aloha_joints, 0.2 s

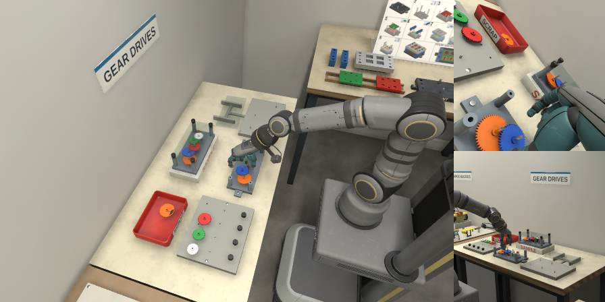R joints 36 -7 34 125 27 26 -34, 456 30 60, 0 0 -100, 98 21 0, 35, tips 12 7 104, 12 72 105, 5 37 59. Torso joints 386. Base. Camera 317 586 791, 21 -62 -75, -95 -31 -1
[0.634, -0.122, 0.590, 2.187, 0.478, 0.462, -0.598, 0.43, 0.012, 0.007, 0.104, 0.012, 0.072, 0.105, 0.005, 0.037, 0.059, 0.386, 0.000, 0.000, 0.000]

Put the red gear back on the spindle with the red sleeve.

[0.711, -0.129, 0.823, 2.098, 0.135, 0.488, -0.054, 0.43, 0.013, 0.007, 0.104, 0.013, 0.072, 0.105, 0.005, 0.037, 0.061, 0.386, 0.000, 0.000, 0.000]
